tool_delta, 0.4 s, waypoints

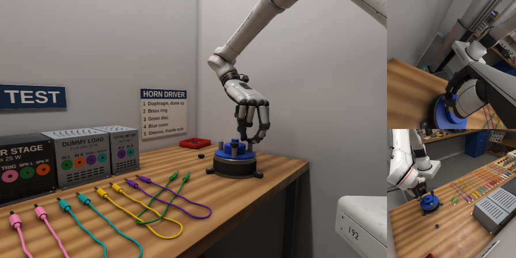R 190 125 703, -1 100 0, 55 0 -84, 24, tips 17 43 176, 34 87 177, 9 91 178, -14 61 80, -31 59 73. Base. Camera 1038, 0 14 99, 100 0 0

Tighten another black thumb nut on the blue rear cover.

R501500500499501498508t504496501i500507500m500501500r500496512l501497510 B500500500
